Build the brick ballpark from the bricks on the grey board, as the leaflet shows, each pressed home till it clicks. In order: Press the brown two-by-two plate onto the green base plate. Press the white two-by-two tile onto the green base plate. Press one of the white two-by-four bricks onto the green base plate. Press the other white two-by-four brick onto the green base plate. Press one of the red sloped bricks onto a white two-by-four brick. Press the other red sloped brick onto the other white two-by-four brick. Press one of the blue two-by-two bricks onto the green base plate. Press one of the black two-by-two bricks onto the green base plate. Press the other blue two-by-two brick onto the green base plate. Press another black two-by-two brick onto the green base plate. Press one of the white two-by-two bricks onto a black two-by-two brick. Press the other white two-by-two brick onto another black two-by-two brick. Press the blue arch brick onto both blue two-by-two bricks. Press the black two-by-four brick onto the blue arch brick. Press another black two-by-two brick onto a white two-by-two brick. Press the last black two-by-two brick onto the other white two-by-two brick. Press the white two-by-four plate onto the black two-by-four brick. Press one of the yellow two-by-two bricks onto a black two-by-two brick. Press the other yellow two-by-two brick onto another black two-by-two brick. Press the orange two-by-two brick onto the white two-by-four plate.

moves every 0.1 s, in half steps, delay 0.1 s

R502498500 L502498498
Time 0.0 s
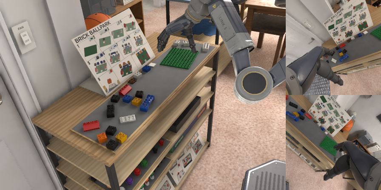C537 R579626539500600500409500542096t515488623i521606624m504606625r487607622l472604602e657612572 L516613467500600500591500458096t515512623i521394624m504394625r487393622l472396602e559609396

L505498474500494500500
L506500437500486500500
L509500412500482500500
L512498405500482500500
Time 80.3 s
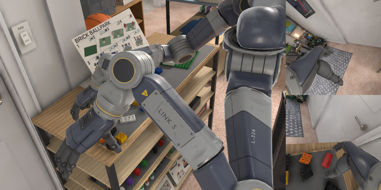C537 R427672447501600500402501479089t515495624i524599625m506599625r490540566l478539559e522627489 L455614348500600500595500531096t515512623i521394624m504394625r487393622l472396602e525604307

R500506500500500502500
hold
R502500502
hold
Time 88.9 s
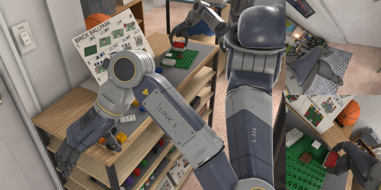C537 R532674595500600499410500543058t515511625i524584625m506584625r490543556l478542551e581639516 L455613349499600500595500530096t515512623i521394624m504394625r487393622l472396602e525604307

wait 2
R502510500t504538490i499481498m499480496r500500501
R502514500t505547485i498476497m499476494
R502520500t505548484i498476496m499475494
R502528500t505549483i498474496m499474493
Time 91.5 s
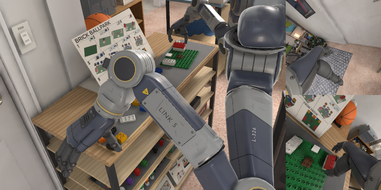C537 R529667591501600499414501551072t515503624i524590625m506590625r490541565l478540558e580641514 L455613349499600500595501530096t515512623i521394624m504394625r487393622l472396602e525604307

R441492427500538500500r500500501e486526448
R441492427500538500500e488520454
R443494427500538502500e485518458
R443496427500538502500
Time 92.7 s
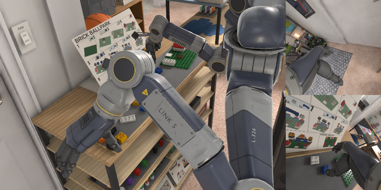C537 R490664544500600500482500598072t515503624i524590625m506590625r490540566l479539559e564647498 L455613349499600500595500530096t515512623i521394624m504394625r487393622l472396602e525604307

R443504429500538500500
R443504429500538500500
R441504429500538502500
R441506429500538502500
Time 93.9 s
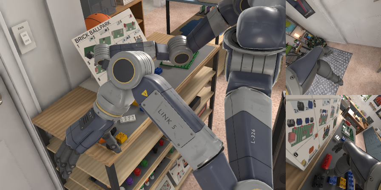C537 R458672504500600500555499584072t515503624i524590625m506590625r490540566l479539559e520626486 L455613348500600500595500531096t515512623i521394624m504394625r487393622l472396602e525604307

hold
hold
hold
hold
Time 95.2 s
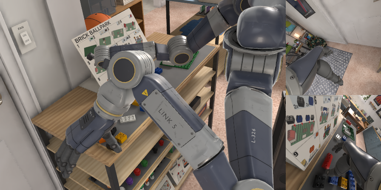C537 R458674505500600500555500584072t515503624i524590625m506590625r490540566l479539559e521626486 L455613348500600500595500530096t515512623i521394624m504394625r487393622l472396602e525604307

R502524500500498502500
R502522502
R502520502
R502514502
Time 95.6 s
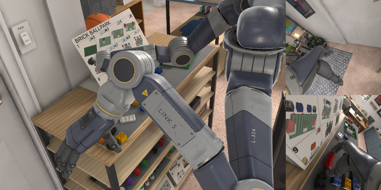C537 R458680504500600500554500584072t515503624i524590625m506590625r490540566l479539559e521627485 L455613348500600500595500530096t515512623i521394624m504394625r487393622l472396602e525604307

R502506502
R502502502
hold
hold
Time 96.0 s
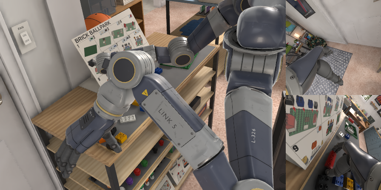C537 R458681504500600500554500584072t515503624i524590625m506590625r490540566l479539559e521627484 L455613348500600500595500530096t515512623i521394624m504394625r487393622l472396602e525604307

Rt500505500i500496500m500496500
Rt500506500m500495500
Rt500506500i500495500m500495500
Rt500505500i500495500m500495500
Rt500501500i500495500m500495500
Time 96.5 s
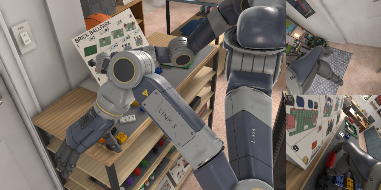C537 R458681504500600500554500584062t515508624i524585625m506585625r490540566l479539559e521627484 L455613348500600500595500530096t515512623i521394624m504394625r487393622l472396602e525604307

Rt500505500i500499500m500499500
Rt501515499i499495499m500495499r500500498l500500498
Rt501525497i499491499m500491498r500500497
Rt501526496i499488499m500489498l500500497
Rt501527496i499486499m500487498r500500497
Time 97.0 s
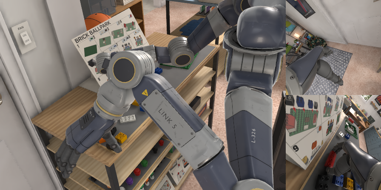C537 R458681504500600500554500584059t515510624i524584625m506584625r490540564l479540558e521627484 L455613348500600500595500530096t515512623i521394624m504394625r487393622l472396602e525604307

Rm500486498r500500497l501501498
Rt502526496r500500497l501501498
Rr500500497l500501498
hold
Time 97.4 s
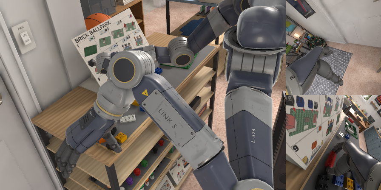C537 R458681504500600500554500584058t515510624i524583625m506583625r490540561l479540555e521627484 L455613348500600500595500530096t515512623i521394624m504394625r487393622l472396602e525604307

Rr500501497l500500498
hold
Rl500501498
R504496501r499501499
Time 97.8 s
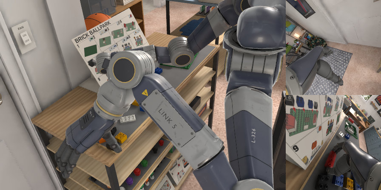C537 R458681504500600500554500584058t515510624i524583625m506583625r490541557l479541552e521627484 L455613348500600500595500530096t515512623i521394624m504394625r487393622l472396602e525604307

R504476501
R505454503
R513452511500488500500r500501499l500500499
R524462523500476500500e532526532
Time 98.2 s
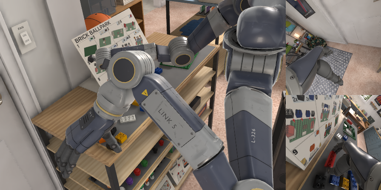C537 R458675505499600500553500585058t515510624i524583625m506583625r490542557l478542551e522627485 L455613348500600500595500530096t515512623i521394624m504394625r487393622l472396602e525604307

R536474533500468500500
R544484539500464500500
R546490543500462498500
R546492543500462498500
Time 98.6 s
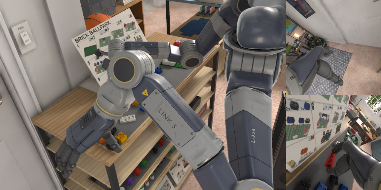C537 R466670512499600500531500595058t515510624i524583625m506583625r490543556l478542551e532635492 L455613349500600500595500530096t515512623i521394624m504394625r487393622l472396602e525604307

R546494541500462500500
R546494541502464500500
R546496543502464500500
R546496543500462500500
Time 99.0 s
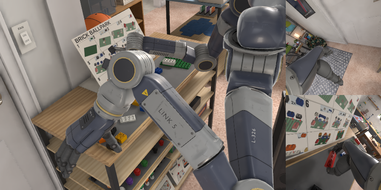C537 R475668521500600500502500600058t515510624i524583625m506583625r490543556l478542551e547643497 L455613348500600500595500530096t515512623i521394624m504394625r487393622l472396602e525604307

R546496543500462500500
R546498543500462500500
R546500543500464500500
R545498543502464500500
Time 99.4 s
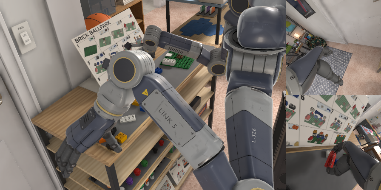C537 R485668531500600500474500596058t515510624i524583625m506583625r490543556l478542551e562648494 L455613349500600500595500530096t515512623i521394624m504394625r487393622l472396602e525604307

R544498541502462500500
R546500543500462500500
R546502543500462500500
R546502543500462500500t503527496m499487497
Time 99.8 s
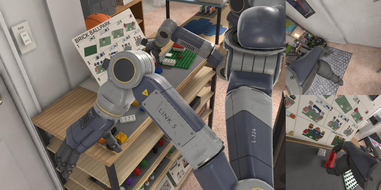C537 R495668540500600500448500585058t515510624i524583625m506583625r490543556l478542551e572651488 L455613349500600500595500530096t515512623i521394624m504394625r487393622l472396602e525604307

R546500543500462500500
R546502543500464500500
R546504543502464500500
R546504543502462500500e511496520
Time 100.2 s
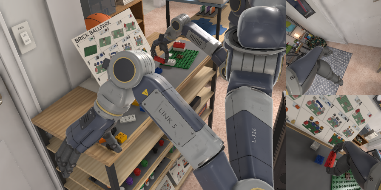C537 R504668549499600500426500567058t516510624i524583625m506583625r490543556l478542551e575651486 L455613349500600500595500530096t515512623i521394624m504394625r487393622l472396602e525604307

R544506541500462500500
R541510538500464500500
R528514526500478500500
R515518513500492500500
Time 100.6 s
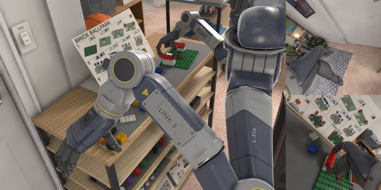C537 R513670558499600501411499546058t516510624i524583625m506583625r490543556l478542551e577651490 L455613349499600500595500530096t515512623i521394624m504394625r487393622l472396602e525604307

R507512505
hold
hold
Rt501527496
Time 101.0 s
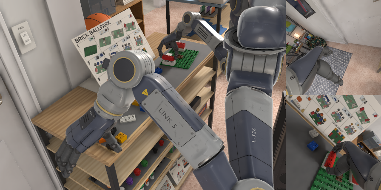C537 R514672559499600500410499544058t516510624i524583625m506583625r490543556l478542551e578650490 L455613349500600500595500530096t515512623i521394624m504394625r487393622l472396602e525604307

R502500500
hold
hold
R502500498
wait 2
Rt500527495
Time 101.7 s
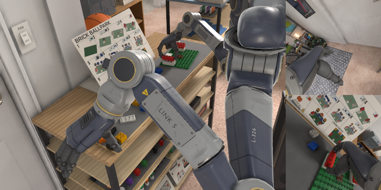C537 R514672558499600500410499544058t516510624i524583625m506583625r490543556l478542551e578651490 L455613349500600500595500530096t515512623i521394624m504394625r487393622l472396602e525604307

hold
R500500502500498500500
R500504502500494500500
R500508502500494500500
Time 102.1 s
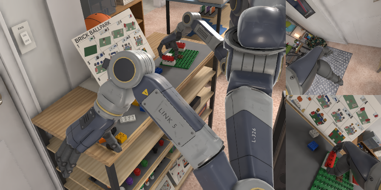C537 R514673559499600500410499543058t515510624i524583625m506583625r490543556l478542551e578651490 L455613349500600500595500530096t515512623i521394624m504394625r487393622l472396602e525604307

R502508502
R502506502
R502506500
R502506500
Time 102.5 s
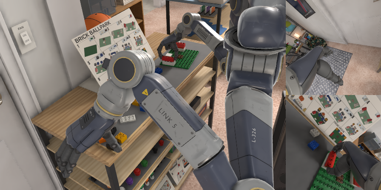C537 R514674559499600500409499541058t515510624i524583625m506583625r490543556l478542551e578650491 L455613349499600500595500530096t515512623i521394624m504394625r487393622l472396602e525604307

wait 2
R502502500
R502498500
R504496499500502500500
R503498497500504500500
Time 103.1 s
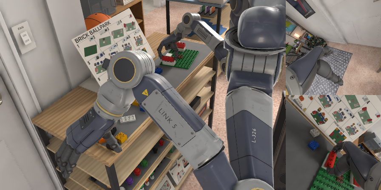C537 R514674559500600500409499541058t514510624i524583625m506583625r490543556l478542551e578650491 L455613349500600500595500530096t515512623i521394624m504394625r487393622l472396602e525604307

R503500497
R502502500
R502504502
R502506500
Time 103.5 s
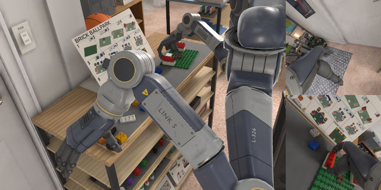C537 R514674559500600500410500543058t514510624i524583625m506583625r490543556l478542551e578651490 L455613349500600500595500530096t515512623i521394624m504394625r487393622l472396602e525604307

R502506500
hold
hold
R502510500t503539491i499481498m500481496l500500501
R502516500t505548485i498476496m500476493
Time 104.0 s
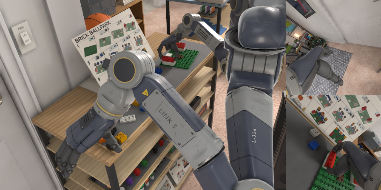C537 R514674559500600501410499543058t514510624i524583625m506583625r490543556l478542551e578651490 L455613348499600500595500530096t515512623i521394624m504394625r487393622l472396602e525604307

R502522500t505549484i498475496
R502528500t505550484i498474496m500475493l501500500
R502536500497500497500t505550483
R502540500495500495500
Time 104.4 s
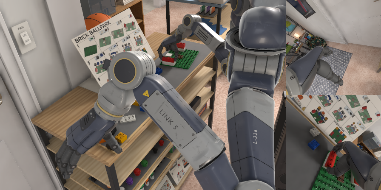C537 R514675559499600502410498543057t515511624i524583625m506583625r490543556l478542551e578651489 L455613348499600500595500530096t515512623i521394624m504394625r487393622l472396602e525604307

R502538500
hold
hold
R502518500t503540490i498480497m499481496
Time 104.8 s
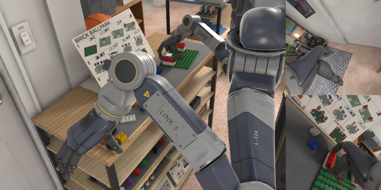C537 R514676559500600501410499544057t515510624i524582625m507582624r490543556l478542551e578651490 L455613348499600500595501531096t515512623i521394624m504394625r487393622l472396602e525604307

R502502500t501514499i499493500m500494500
R502500500t500499500i500501500m500501500
Rt500498500i500502500m500502500
Rt500498500i500504500m500503500
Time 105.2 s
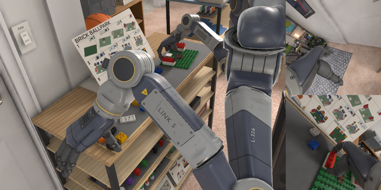C537 R514675559501600499410501543061t515508624i524583625m506583624r490543556l478542551e577651490 L455613349500600500595500530096t515512623i521394624m504394625r487393622l472396602e525604307

Rt500498499i500504500m500504500
Rt500490499i500511500m500513500r500500503l501498502
Rt500490500i500510500m500513501r500499504l501497503
Rt500493501i500506500m500507501r500498507l500498506
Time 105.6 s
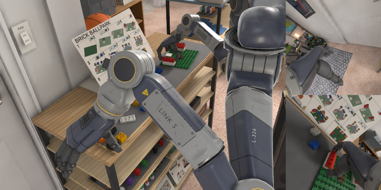C537 R514676558501600499410501543077t515501623i524592626m506593625r490542558l479541552e577651490 L455613349499600500595500530096t515512623i521394624m504394625r487393622l472396602e525604307

Rt500499501m500500501r500499504
R502496500t500507501i500496500m500495500r500499506l500500505
R502476500t500513500i500488500m500488500
R500454498i500488500m500488500
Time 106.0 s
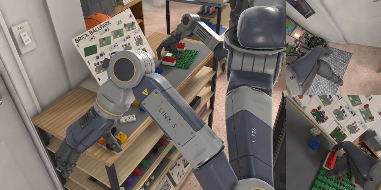C537 R514675558501600499410502543078t515501625i524593625m506594625r490541565l478539559e577651490 L455613349500600500595500530096t515512623i521394624m504394625r487393622l472396602e525604307

R488450484500506500500t500503500i500498500m500498500
R474460467500514500500t501519498i499491499m500490498r500500498l501500498
R455478446500518502500t500504500i500498500m500497500r500500499l501500500
R444496433500520502500t501518498i499489499m500489498r500500498l500500498
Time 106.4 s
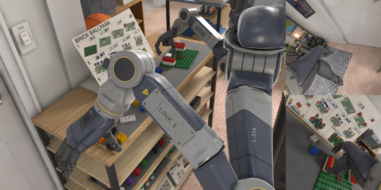C537 R510665554501600499413501549050t515517624i523581625m506582625r490540565l479539559e576650492 L455613349499600500595501530096t515512623i521394624m504394625r487393622l472396602e525604307

R449516438500520502500t500492500i501503500m500502500r500500501l500500501
R463528453502518502500m500503500
R480532474500510500500m500505501
R494530491500504500500
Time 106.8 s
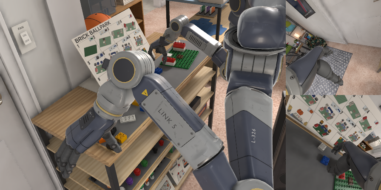C537 R499669541500600500421500561054t515513624i524582625m506582625r490540566l479539559e576651485 L455613348500600500595500530096t515512623i521394624m504394625r487393622l472396602e525604307

R500518498
R502506500
hold
hold
R502510502t500505500i500495500m500496500
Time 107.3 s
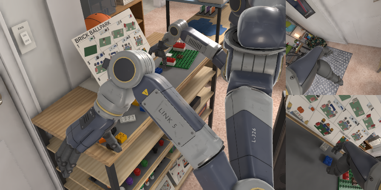C537 R499673541500600500421500562058t515511624i524583625m506583625r490540566l479539560e576652483 L455613349499600500595500530096t515512623i521394624m504394625r487393622l472396602e525604307

R503522503t500506500m500495500
R502528502t500506500i500495500m500495500
R502528502500500502500t500504500i500495500m500495500
R502522500t500504500i500495500m500495500
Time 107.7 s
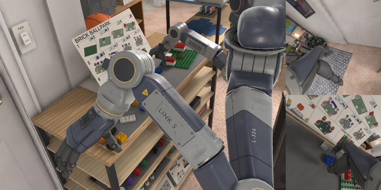C537 R499677541501600500421500562048t515516624i524578625m506578625r490540566l479539560e577652481 L455613349500600500595500530096t515512623i521394624m504394625r487393622l472396602e525604307

R502514500i500495500m500495500
R502506500t500503500i500496500m500495500
Rt500503500i500496500m500495500
R502500502t500503500i500496500m500495500
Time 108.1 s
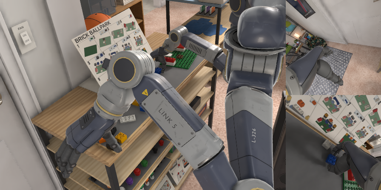C537 R499680541500600500421500561038t515520624i524572625m506572625r490540566l479539560e577652479 L455613349500600500595500530096t515512623i521394624m504394625r487393622l472396602e525604307

Rt500504500i500496500m500495500
Ri500496500m500495500
Rt499500500i500496500m500498500
Ri499500500
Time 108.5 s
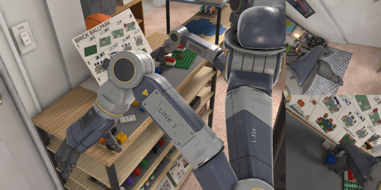C537 R499680541500600500421500561030t515523624i524568625m506567625r490540566l479539560e577652479 L455613349500600500595500530096t515512623i521394624m504394625r487393622l472396602e525604307

Rt500510498i499497499m500496498r500500499l500500499
Rt502520495i499493498m500492497r500500497l501500497
Rt503525493i499489497m499489496
R502494500r500500497l501501497
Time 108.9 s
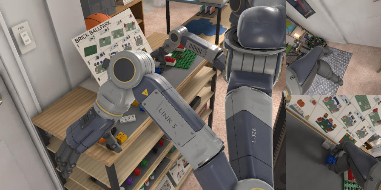C537 R499680541500600500421500561028t515524624i524567625m507566625r490540565l479539558e577652479 L455613349500600500595500530096t515512623i521394624m504394625r487393622l472396602e525604307

R502472500i498488497m499488496r500500497l501500497
R505448503500498500500m500488495l500500498
R517428513500494500500r500500497l500500498
R534420523498492500500
